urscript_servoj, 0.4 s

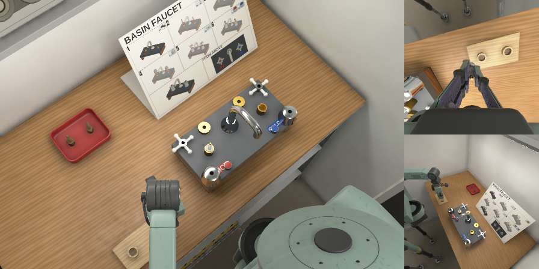R joints -107 109 53 136 50 100 -25, 446 132 110, 0 0 -100, 22 97 0, 9. Torso joints 579. Base. Camera 222 269 1328, 27 -28 -92, -64 -77 5
servoj([-1.8752, 1.8957, 0.9236, 2.3712, 0.8766, 1.7389, -0.4414])
rq_move(236)
set_torso([0.579])
set_base([0.000, 0.000, 0.0000])

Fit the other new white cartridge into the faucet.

servoj([-1.5236, 1.9571, 0.8820, 2.3338, 0.8101, 1.7344, -0.7915])
rq_move(240)
set_base([0.000, 0.000, 0.0001])
